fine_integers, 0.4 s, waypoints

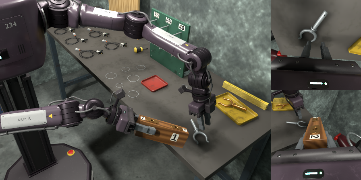R 555 311 154, 57 73 -37, 82 -50 27, 45. L 602 552 61, 25 8 -96, -10 99 6, 27. Camera 1037 -103 810, -64 46 -61, 59 81 0
55521,31124,15375,-19381,-13322,-15258,4492,60248,55188,6134,-1345,28754,1025,2736

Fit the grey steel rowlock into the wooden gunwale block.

55480,31121,15500,-19323,-13294,-15336,3204,60864,55151,1464,-1214,28767,993,2736
